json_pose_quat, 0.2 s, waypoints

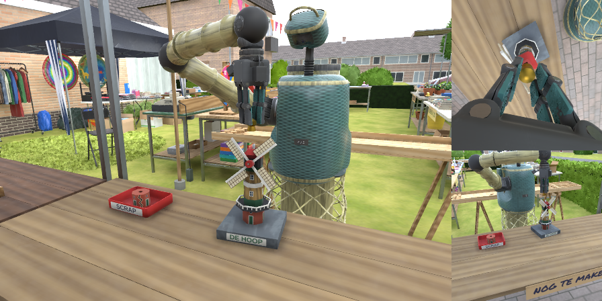R 726 -64 331, 1 1 -100, -75 66 0, 25. Camera 1470 169 437, -89 -37 -25, -38 92 -2
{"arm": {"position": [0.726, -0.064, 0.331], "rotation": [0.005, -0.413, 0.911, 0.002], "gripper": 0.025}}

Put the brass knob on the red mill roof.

{"arm": {"position": [0.729, -0.060, 0.321], "rotation": [0.000, -0.417, 0.909, 0.001], "gripper": 0.015}}
